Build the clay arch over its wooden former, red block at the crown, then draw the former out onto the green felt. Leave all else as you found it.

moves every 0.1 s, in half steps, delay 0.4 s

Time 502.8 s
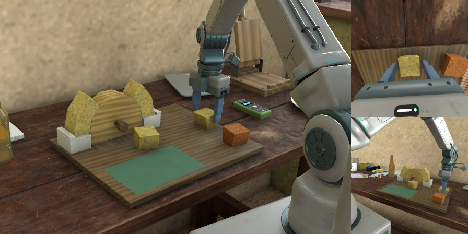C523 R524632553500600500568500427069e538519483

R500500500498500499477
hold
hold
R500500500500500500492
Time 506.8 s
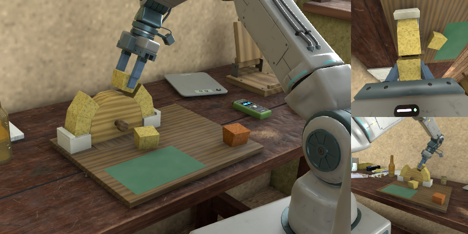C523 R467605539467590471566500425051e528525483

hold
R500500500500500500530
hold
hold
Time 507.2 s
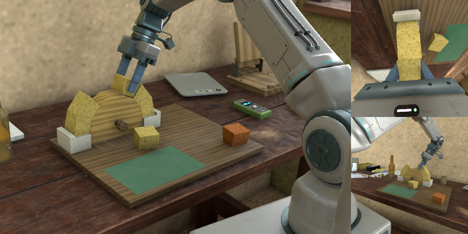C523 R467608540467590471566500425051e527526484

hold
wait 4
R502498501
R505490504
R508478506
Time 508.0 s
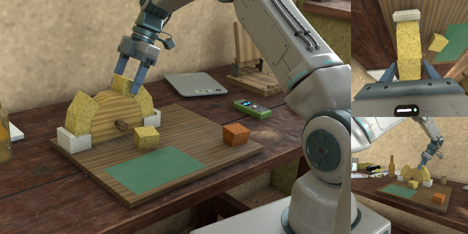C523 R467608539467590471566500425081e527526484

R513458510500498500500
R520444510501496498500
R524444498506486499500
R525450484508478499488
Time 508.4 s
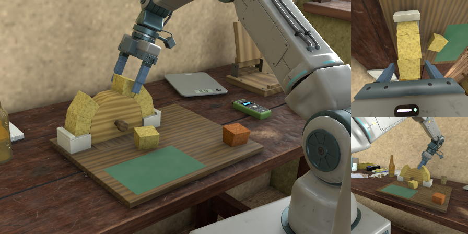C523 R468606540467590471566500425081e528526484

R525458471510470497500
R525468461512466497500
R522482454514464495500
R522492451514464495500e516458462
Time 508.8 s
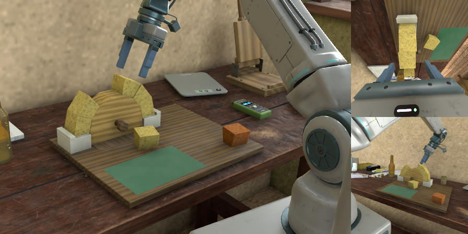C523 R471597541469591471569501428081e530522482

R521506453514464495500
R520516457514464495500
R515530461512464497500
R513544470512464497500
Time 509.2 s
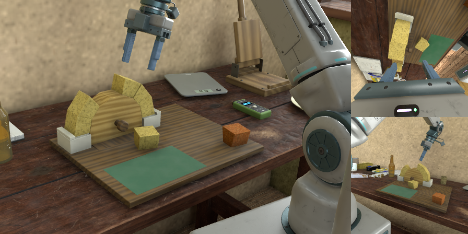C523 R477589532479594474586505450069e533513475

R513552477515464497500
R509554482515464497500
R507556485514466495500
R506560489512466497500
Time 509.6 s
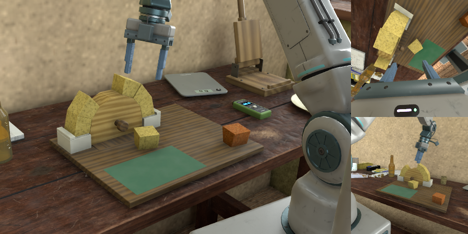C523 R481594523488597479597507475069e535506468

R505560494512464497500
R504558495515464497500
R502556497514468498500
R501550498512472497500
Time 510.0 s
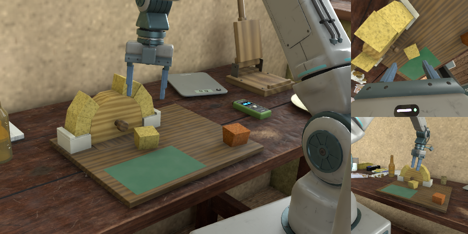C523 R483606519495599487600505502069e534506466

R503536502508478496500
R502522501504486498500
R501510498
hold
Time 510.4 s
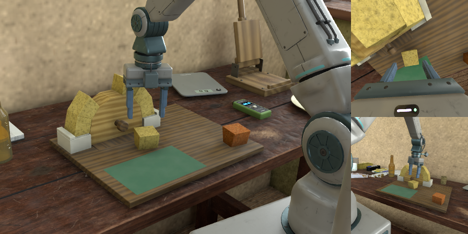C523 R483619518499600496596502528069e531508467

hold
hold
R502510501502500501500
R502522501
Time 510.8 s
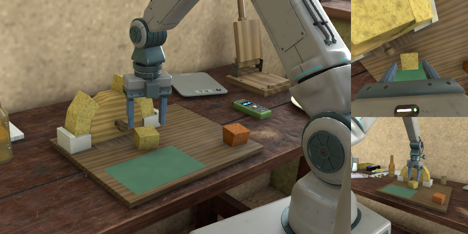C523 R484623518501600499593500536069e529509468

R503536500
R500542500
R500540500
R500530500
R501518498
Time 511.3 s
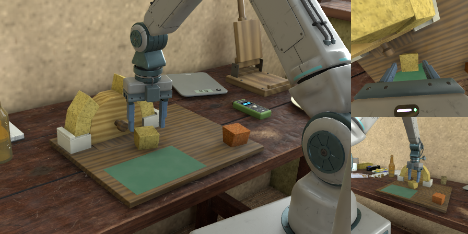C523 R484625519500600500593500536069e529510468

R500508500
hold
hold
R500500500503500500477
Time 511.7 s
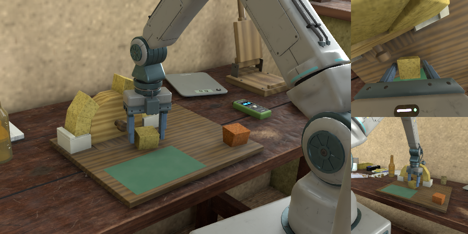C523 R484634518500600500593500536069e526514471

hold
R500500500500500500500
R500500500
hold
